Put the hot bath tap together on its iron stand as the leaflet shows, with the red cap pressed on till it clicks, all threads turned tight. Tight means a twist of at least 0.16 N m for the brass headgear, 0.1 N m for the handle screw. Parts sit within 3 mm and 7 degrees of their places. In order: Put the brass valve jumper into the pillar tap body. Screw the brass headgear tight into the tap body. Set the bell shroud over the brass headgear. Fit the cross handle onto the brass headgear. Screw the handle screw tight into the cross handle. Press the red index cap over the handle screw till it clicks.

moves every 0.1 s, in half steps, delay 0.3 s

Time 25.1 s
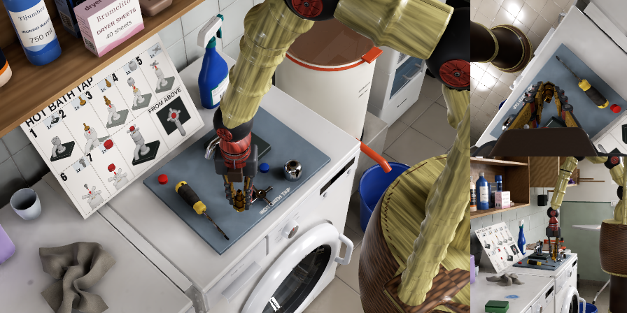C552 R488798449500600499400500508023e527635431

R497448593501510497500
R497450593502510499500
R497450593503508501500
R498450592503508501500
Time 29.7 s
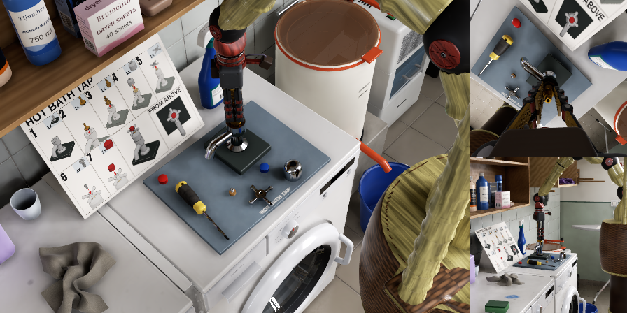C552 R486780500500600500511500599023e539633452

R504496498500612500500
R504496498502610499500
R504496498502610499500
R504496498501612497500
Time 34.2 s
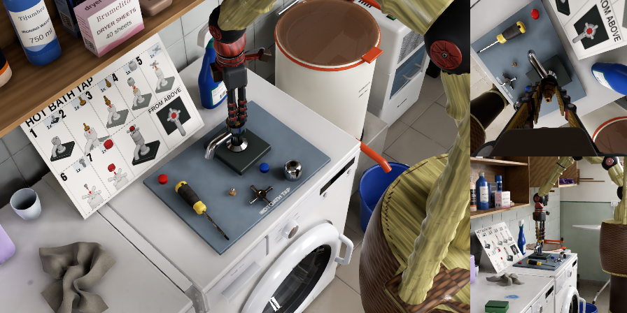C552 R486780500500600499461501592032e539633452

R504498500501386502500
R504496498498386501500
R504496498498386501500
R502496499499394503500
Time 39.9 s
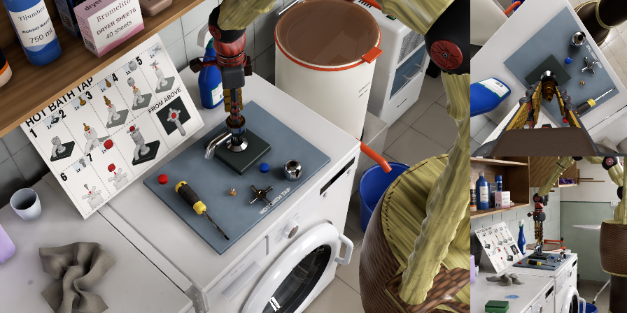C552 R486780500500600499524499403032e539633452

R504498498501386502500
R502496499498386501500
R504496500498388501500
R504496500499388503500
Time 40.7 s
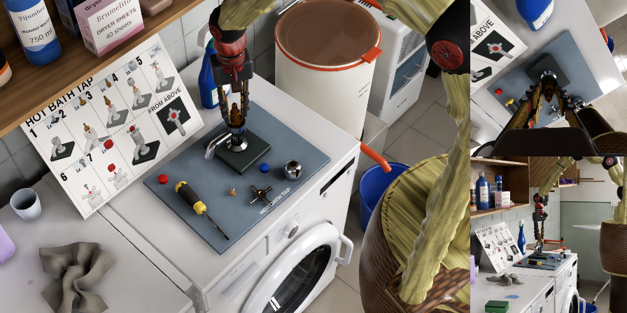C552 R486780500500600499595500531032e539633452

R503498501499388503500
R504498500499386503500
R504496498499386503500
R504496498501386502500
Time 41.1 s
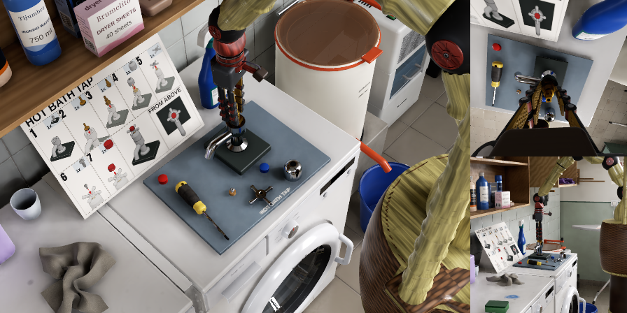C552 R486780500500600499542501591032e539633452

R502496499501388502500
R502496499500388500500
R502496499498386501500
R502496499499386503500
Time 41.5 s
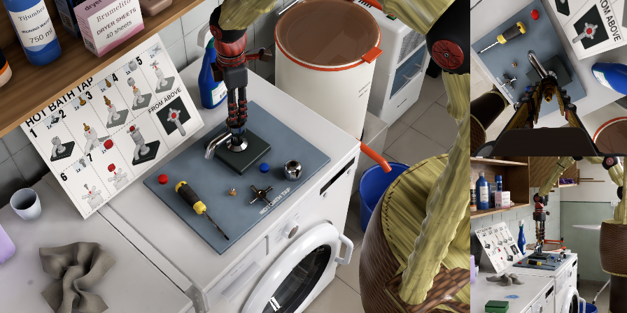C552 R486780500500600499461500592032e539633452

R504496500499386503500
R504496500499388503500
R504496498499388503500
R502496499501394502500
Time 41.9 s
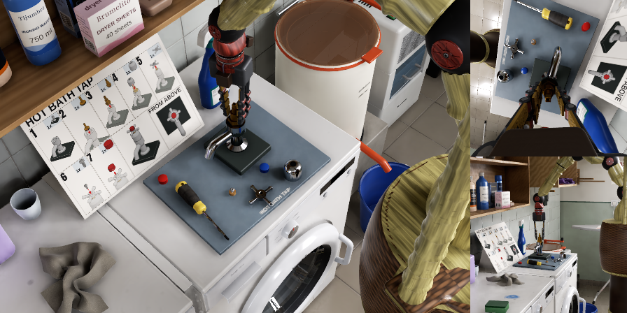C552 R486780500500600499406500534032e539634452

R502496499500432500500
R502496499500474500500
hold
hold
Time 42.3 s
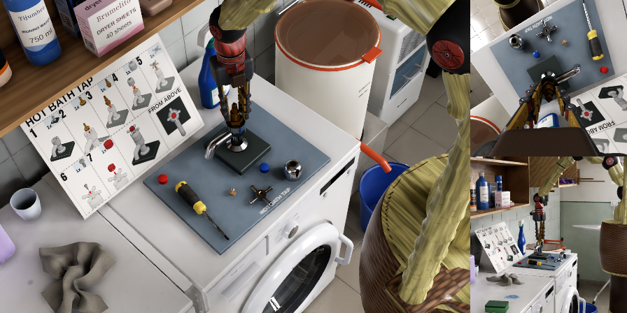C552 R486780500500600499410500456032e539633452

hold
hold
R504496498
R505496497
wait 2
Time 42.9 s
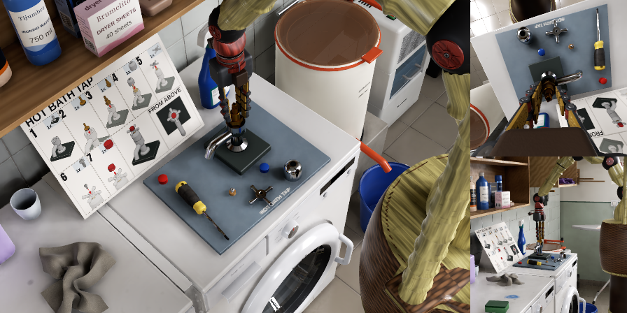C552 R486780500500600500416500446032e539634452

hold
R502496499500500500468
hold
R504496498500502500500
R504498498500510500500
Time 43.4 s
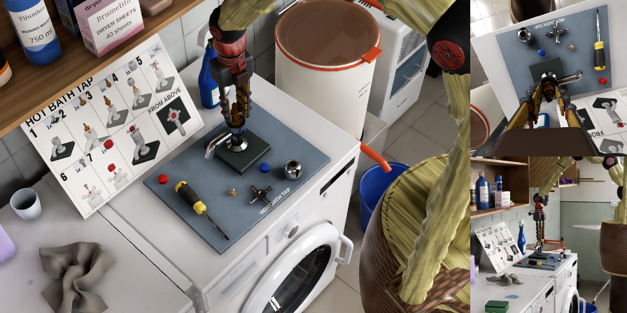C552 R486780500500600500416500446032e539633452

R504498498500548500500
R504496500500588500500
R504496500502610499500
R504496500501614497500
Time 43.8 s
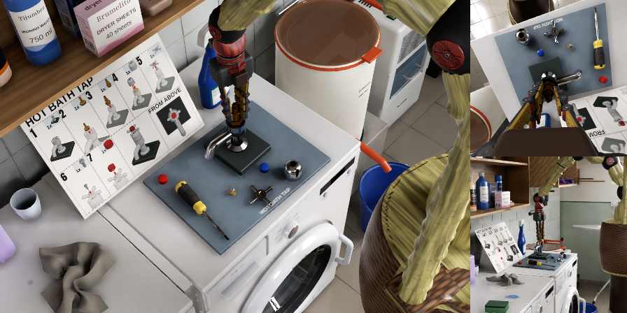C552 R486780499500600499413500451024e539633452

R504496500501614497500
R505496502501612497500
R507496501501612497500
R506496499501612497500
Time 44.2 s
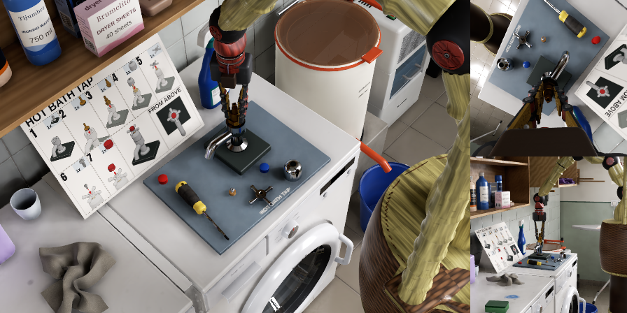C552 R486780500500600499404500527023e539633452

R506496499501614497500
R506496499499614498500
R508496498499614498500
R508496498499612498500
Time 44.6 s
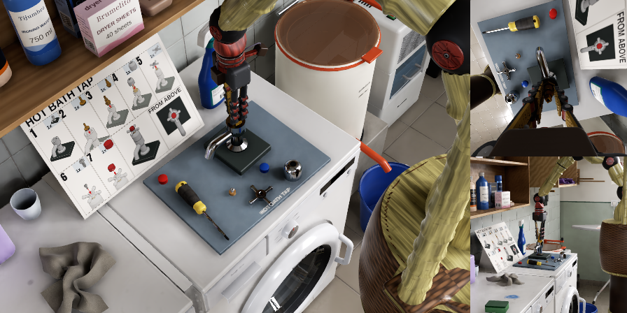C552 R486780500499600500445500584023e539633452

R508496498498612496500
R507496496498614496500
R507496496499614498500
R507496496499612498500
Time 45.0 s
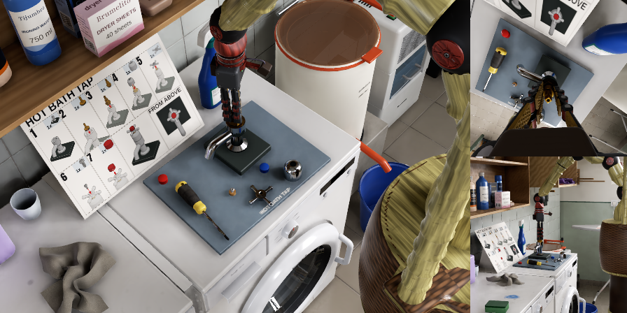C552 R486780500499600500534500594023e540633452

R507496496499612498500
R506496495499614498500
R505496496501614497500
R505496496500614496500
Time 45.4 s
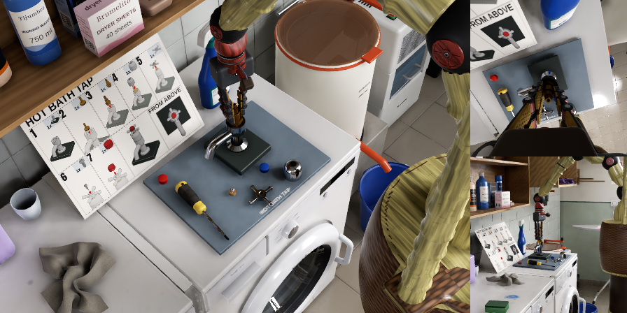C552 R486780500499600500592501539023e540633452

R505496496499612498500
R505496496499612498500
R505496496499614498500
R503496496499614498500
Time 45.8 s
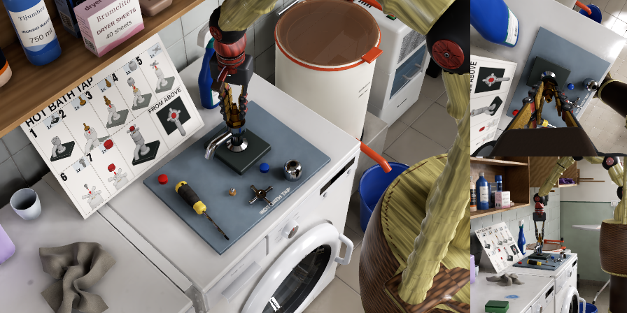C552 R486780500500600500591500458023e539633452

R504496498501614497500
R504496498501612497500
R504496498502612499500
R504496498500606500500
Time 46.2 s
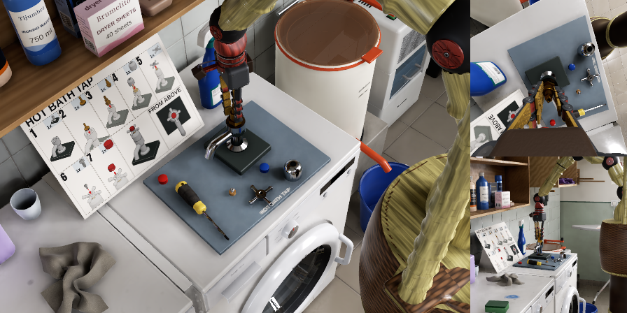C552 R486780500500600499531499405023e539633452

R504496498500568500500
R504496498500526500500
hold
hold
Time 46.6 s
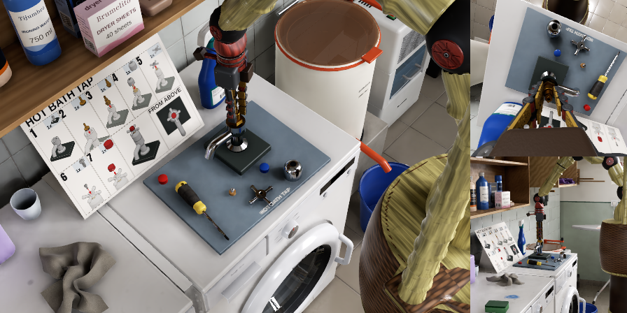C552 R486780500500600499456499410023e539633452

R504498498500500500510
R504498498500498500509
hold
R504500498500490500500
R504500498500452500500
R502498499500412500500
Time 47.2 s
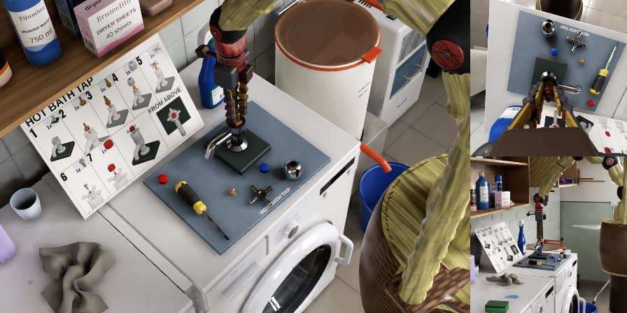C552 R486780500500600499452499412023e539633452

R503494501501392502500
R503496501499388503500
R504496500498388501500
R504496498498388501500
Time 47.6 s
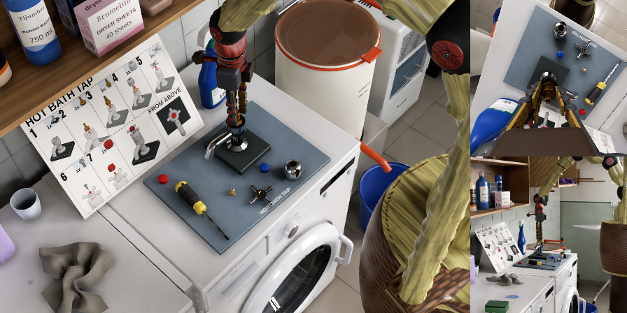C552 R486781499500600499483499401032e539634452

R502496499499388503500
R502496499499388503500
R504496500499388503500
R504496500499388503500
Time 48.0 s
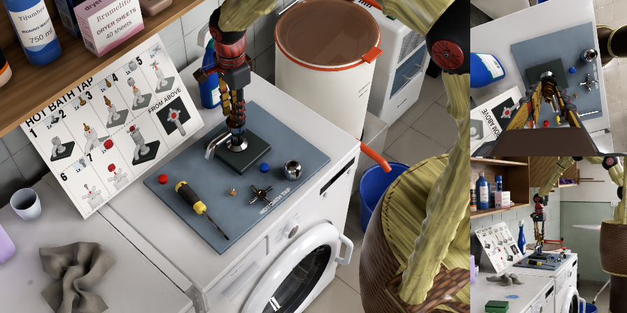C552 R486781500500600499560499420032e539634452

R504496500499388503500
R502496499500388500500
R502496499500390500500
R502496499499388503500
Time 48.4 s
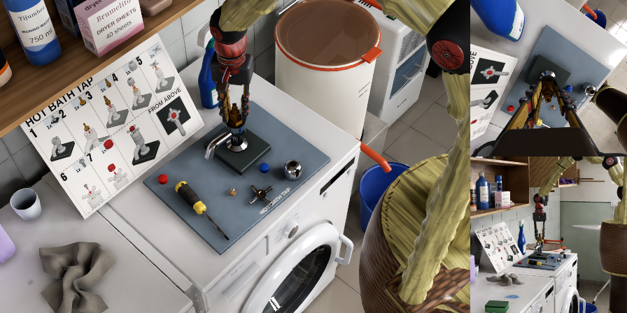C552 R486781500500600499599500489032e539634452

R503496501499388503500
R504496500499388503500
R504496498501388502500
R502496499501388502500
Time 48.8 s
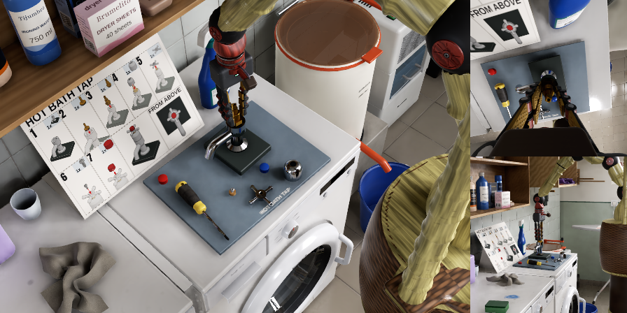C552 R486781500500600499576500565032e539634452

R502496499498388501500
R502496499498388501500
R503498501499388503500
R504496500499388503500
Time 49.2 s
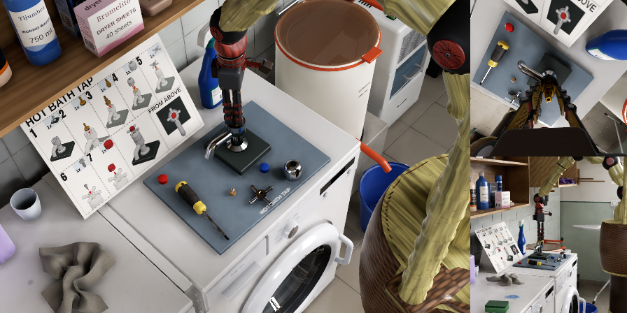C552 R486780500500600500505500600032e539634452

R504496498501388502500
R502496499501388502500
R502498499499388503500
R502496499499396503500
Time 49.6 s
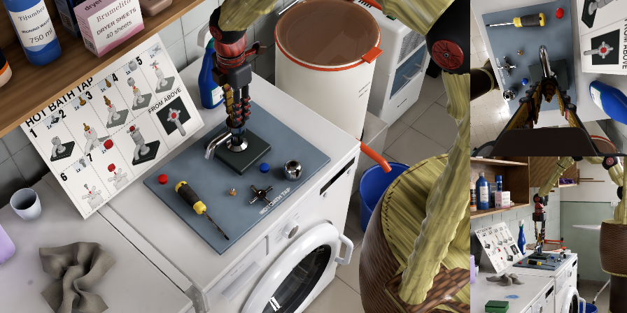C552 R486781500500600499430501572032e539634452

R504496498500434500500
R504496498500476500500
hold
hold
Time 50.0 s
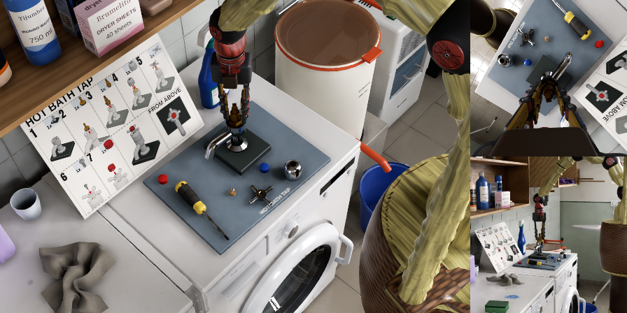C552 R486781500500600499400500501032e539634452

R504496500500500500468
hold
R502496499500502500500
R502496499500510500500
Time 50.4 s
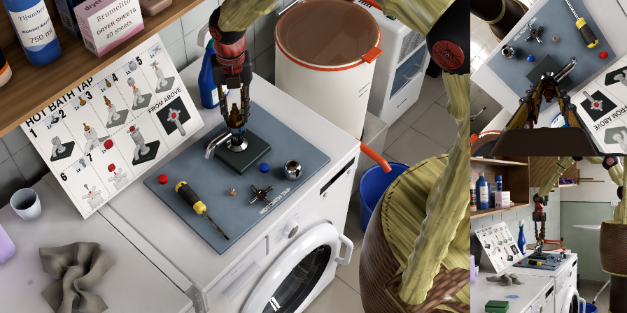C552 R486781500500600499401500490032e539634452

R502496499500546500500
R506496499502584499500
R506496499502604499500
R506496499501608497500
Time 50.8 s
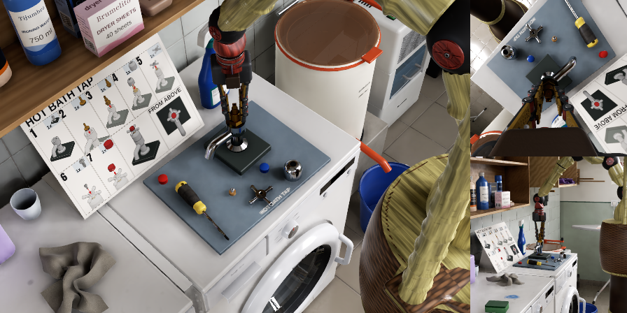C552 R486780500500600499400500492023e539634452

R506496499499610498500
R506496499499610498500
R506496499501608497500
R506496499501608497500
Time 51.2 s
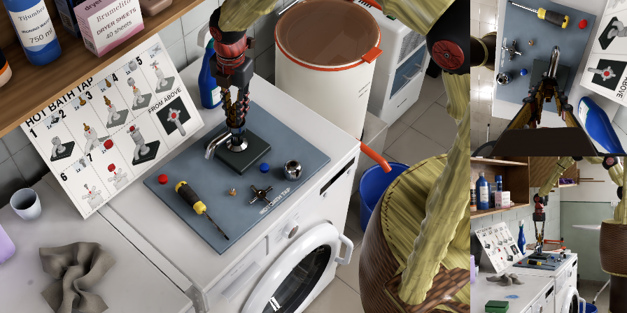C552 R486781500500600500418500557023e539634452

R505496497499608498500
R505496497499610498500
R505496497499610498500
R505496497499608498500
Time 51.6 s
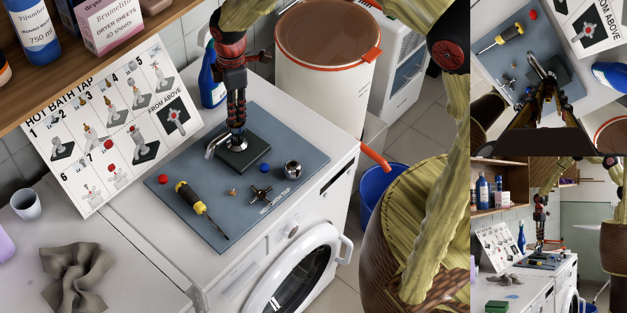C552 R486781500500600500482500598023e539634452

R505496497499608498500
R504496498499602498500
R504498500501566497500
R505496497500526500500
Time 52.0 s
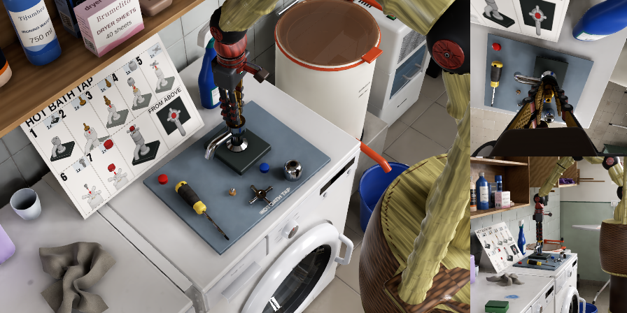C552 R486781500499600500549500587023e539634452

Re487504511
hold
hold
R504498498500500500520
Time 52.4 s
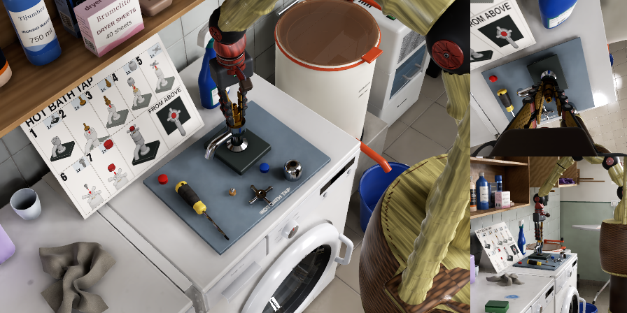C552 R486781500500600500589500546023e539634452

hold
hold
hold
R503496501
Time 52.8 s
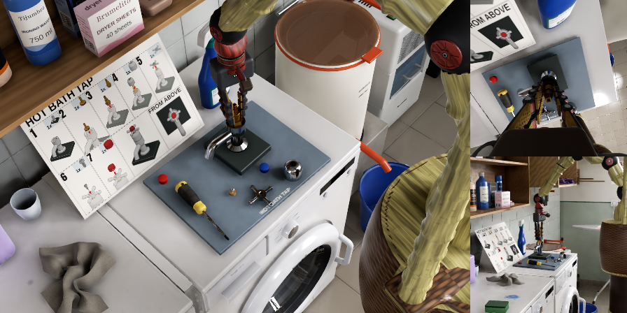C552 R486781500500600500589500545023e539633452

hold
R504496498500498500500
R504498498500490500500
R502500499500482500500
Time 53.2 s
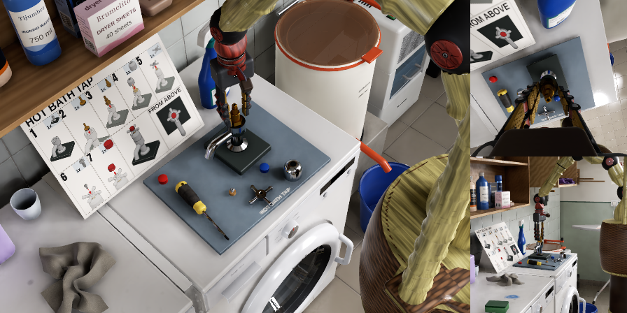C552 R486781500500600500589500545043e539634452

R502502499500472500500
R502504499500466500500
R502504499500466500500
R504504500498470501500
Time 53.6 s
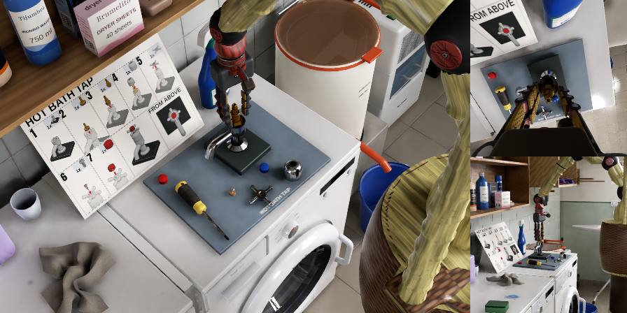C552 R486781500500600500585500553043e539634453

R504502500498474501500
R504500500500480500500
R502498499
hold
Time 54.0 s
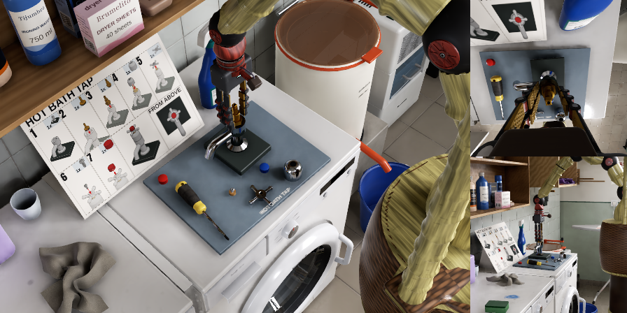C552 R486783500500600499570500572043e538635453

hold
hold
R504498498501500502460
R504498498501500502460
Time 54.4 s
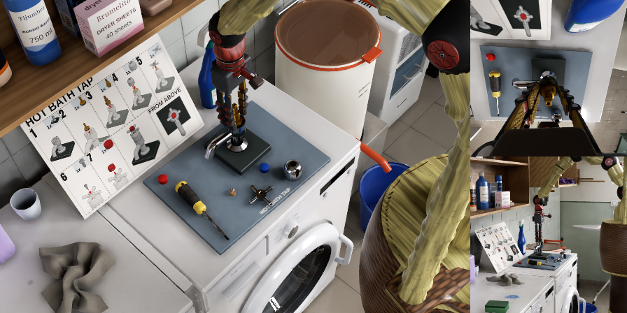C552 R486783500501600499565500576043e538635453

R504496498500500500460
hold
R502496499500500500464
hold
hold
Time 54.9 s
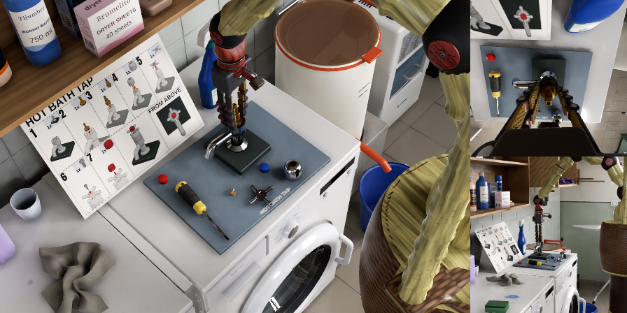C552 R486783500500600500565500576036e538635453

hold
hold
R504496500500504500500
R504496500500510500500
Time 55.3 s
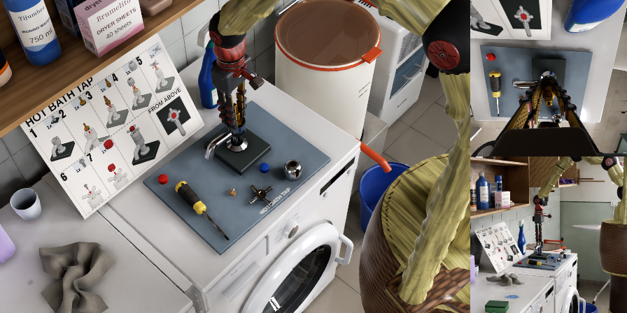C552 R486783500500600500565500576032e538635453

R504496500500514500500
R504496500500514500500
hold
hold
R504496500500502500528
